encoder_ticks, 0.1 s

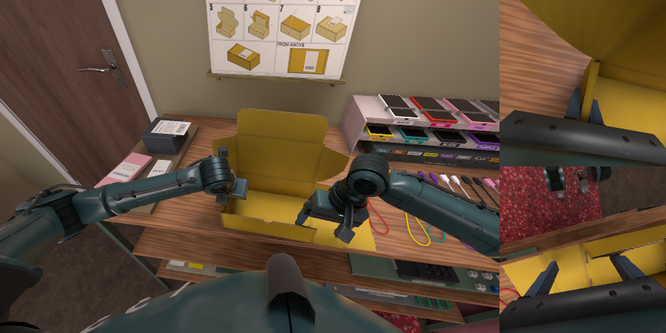R joints 52 43 -66 117 68 -89 66, 378 -127 51, 1 18 -98, 0 98 18, 95. L joints 49 35 -70 112 33 -85 66, 468 116 29, 44 -2 -90, -4 -100 0, 10. Torso joints 470. Base. Head 8 45. Camera 109 11 518, 70 10 -71, 14 -99 0
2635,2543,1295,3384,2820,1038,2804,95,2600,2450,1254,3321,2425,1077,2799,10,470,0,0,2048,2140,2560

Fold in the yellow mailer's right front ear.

2639,2546,1301,3362,2831,1043,2777,95,2598,2444,1255,3308,2428,1071,2811,0,470,0,0,2048,2142,2560
